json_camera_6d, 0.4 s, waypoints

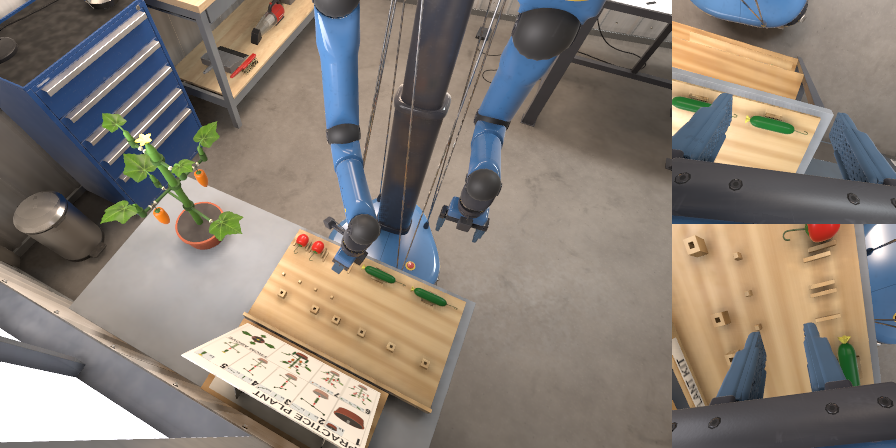R 15 114 1092, -24 45 86, 50 -70 51, 38. L 342 19 1055, 1 49 87, 93 30 -19, 94. Base. Camera 1158, -2 -49 -87
{"right": {"position": [0.015, 0.114, 1.092], "rotation": [-0.831, -0.553, 0.058, 0.502, -0.702, 0.505], "gripper": 0.038}, "left": {"position": [0.342, 0.019, 1.055], "rotation": [0.357, -0.817, 0.453, 0.934, 0.305, -0.185], "gripper": 0.094}, "base": [0.000, 0.000, 0.000]}

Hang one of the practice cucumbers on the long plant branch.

{"right": {"position": [0.158, 0.151, 1.165], "rotation": [-0.893, -0.385, 0.233, 0.449, -0.786, 0.424], "gripper": 0.038}, "left": {"position": [0.342, 0.020, 1.055], "rotation": [0.357, -0.817, 0.453, 0.934, 0.305, -0.185], "gripper": 0.094}, "base": [0.000, 0.000, 0.000]}
